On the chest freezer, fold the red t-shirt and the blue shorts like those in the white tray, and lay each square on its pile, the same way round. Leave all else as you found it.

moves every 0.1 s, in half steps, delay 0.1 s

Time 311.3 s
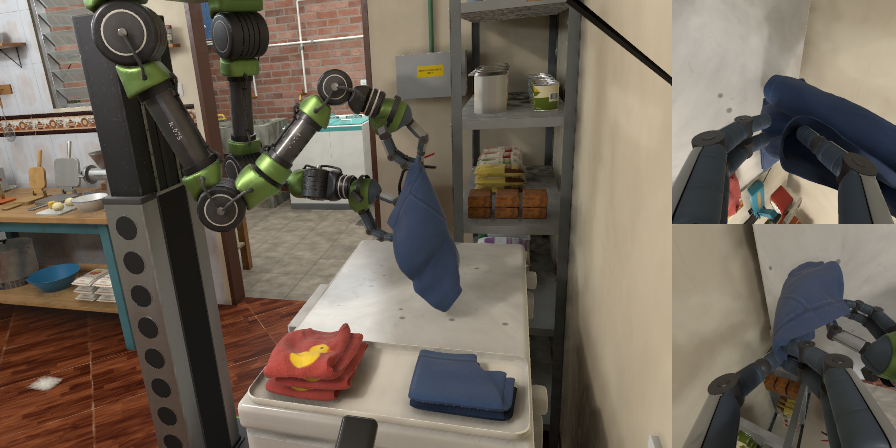C518 R539556535544588516412539528000t500491645i512506647m488504647e433568523 L528598544562567458565427478028t500523646i512478646m488478646e426572637

hold
hold
hold
hold
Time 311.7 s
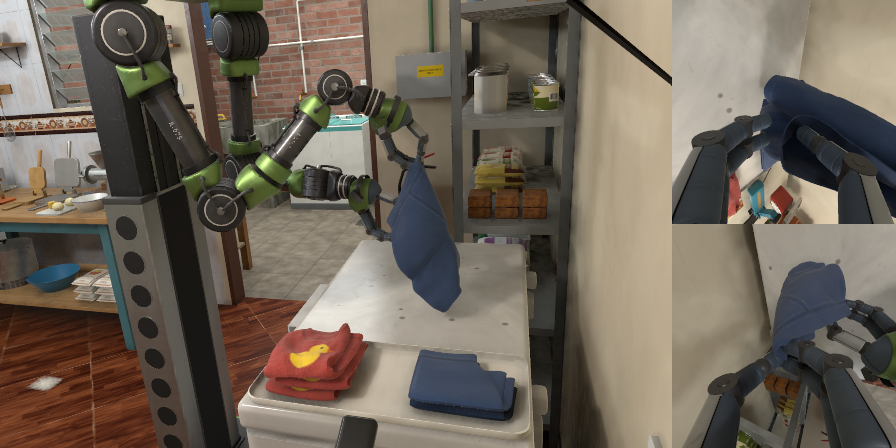C518 R539556535544588516412539528000t500491645i512506647m488504647e433568523 L528598544562567458565427478028t500523646i512478646m488478646e426572637

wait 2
Lt500495500i500504500m500504500
hold
Lt500494500i500504500m500504500
Lt500494500i500504500m500505500
Lt500494500i500504500
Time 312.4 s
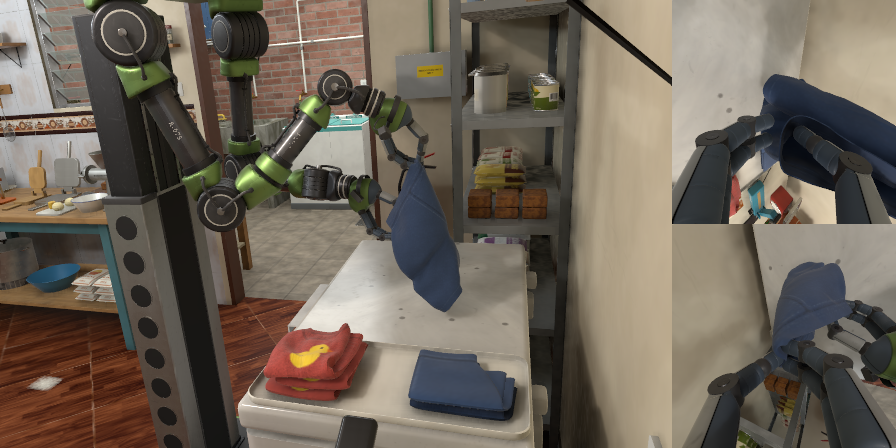C518 R539556535544588516412539528000t500491645i512506647m488504647e433568523 L528598544562567458565427478020t500518646i512481646m488481646e426572637

Lt500494500i500504500m500504500
Lt500494500i500504500m500505500
Lt500494500i500504500
Lt500494500i500504500m500505500
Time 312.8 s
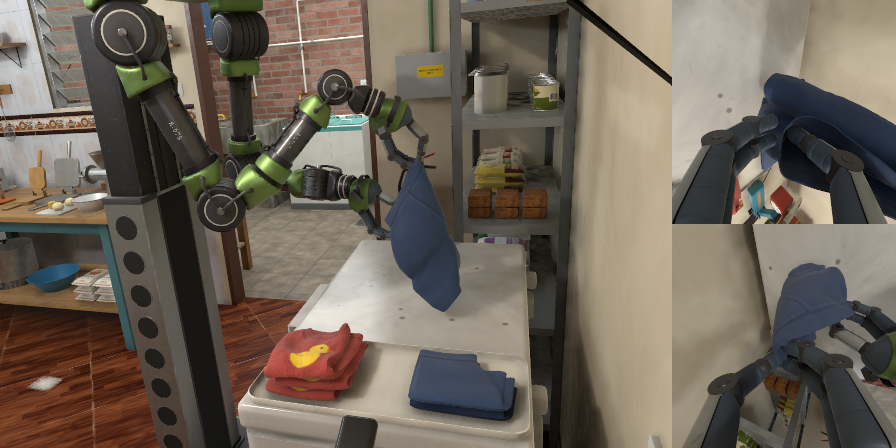C518 R539556535544588516412539528000t500491645i512506647m488504647e433568523 L528598544562567458565427478009t500511646i512485646m488486646e426572637

Lt500494500i500504500m500505500
Lt500494500i500504500m500505500
Lt500495500i500504500m500505500
Li500505500m500505500
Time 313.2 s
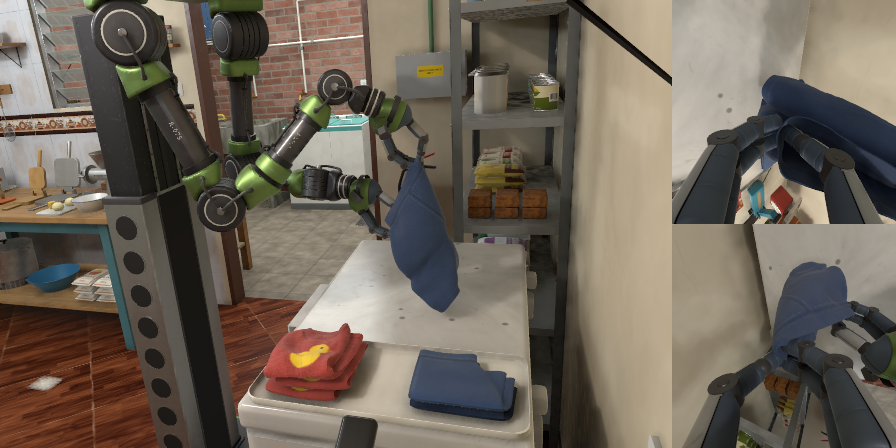C518 R539556535544588516412539528000t500491645i512506647m488504647e433568523 L528598544562567458565427478000t500505646i512490646m488491647e426572637

Li500505500m500506500
Li500506500m500507499
Li500507499m500508498
Li500508499m500508498
Lt500493497i500505498m500506498
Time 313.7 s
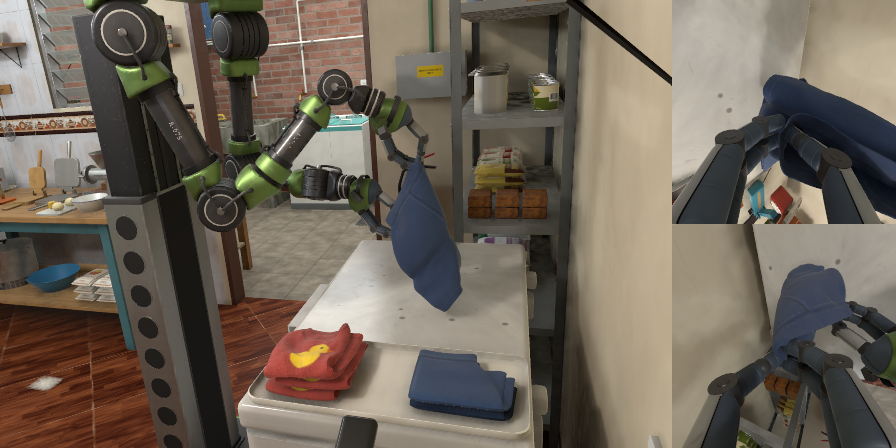C518 R539556535544588516412539528000t500491645i512506647m488504647e433568523 L528598544562567458565427478000t500506648i512493648m488493648e426572637

Lt500488494i500508496m500509496
Lt500484492i500511494m500512494
Lm500513494
hold
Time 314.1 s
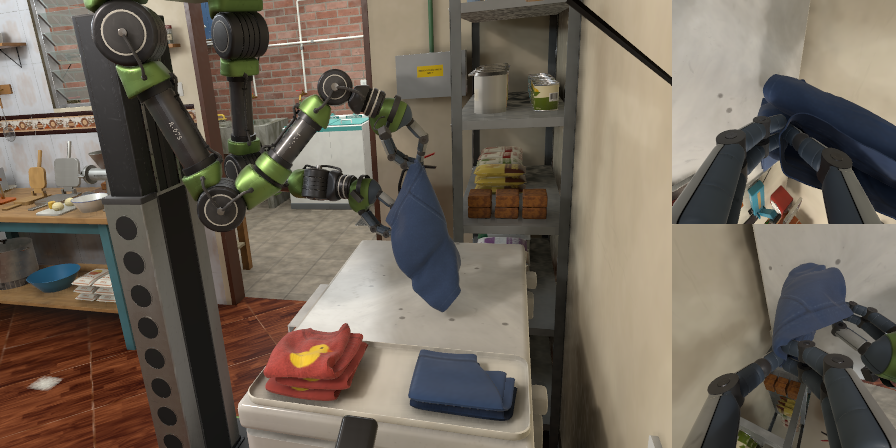C518 R539556535544588516412539528000t500491645i512506647m488504647e433568523 L528598544562567458565427478000t500505647i512494647m488494648e426572637

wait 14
R498496501 L498496499
R498486501e500488500 L498486499e501488498
R498468501e500470500 L498470499e501470498
R498450499e500452500 L498452501e500454500
R498440499e502444499 L498442501e500444500
R496440499e500442500 L498440501e500444500
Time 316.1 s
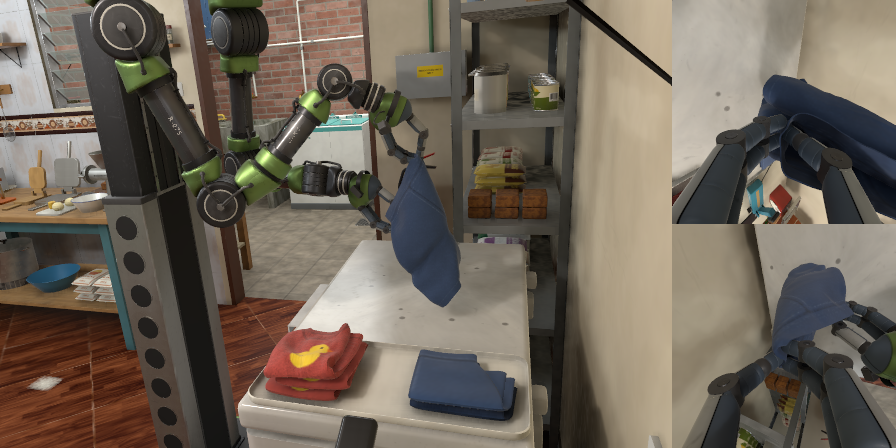C518 R540552536545588516412539528000t500491645i512506647m488504647e433565523 L528594544562567458565427478000t500505647i512494647m488494648e426568637

R496450499e498448499 L498450499e501448498
R498468499 L498468499
hold
hold
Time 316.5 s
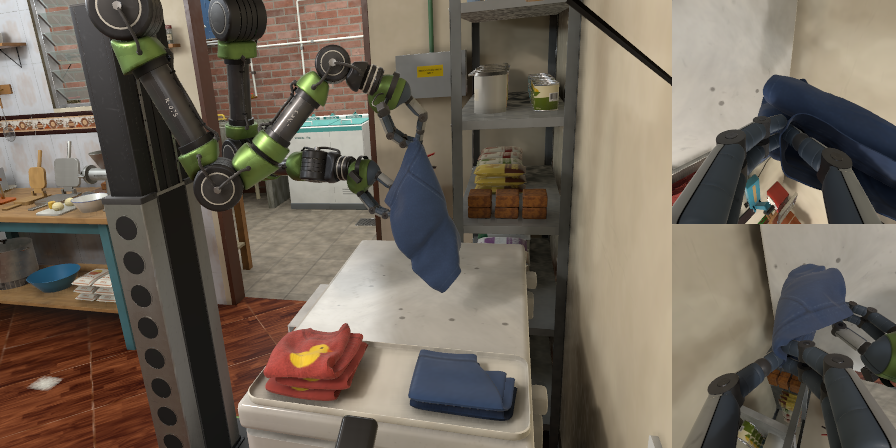C518 R539544535545588516412539528000t500491645i512506647m488504647e433556523 L528586544562567458565427478000t500505647i512494647m488494648e426560637

hold
hold
R496496501
hold
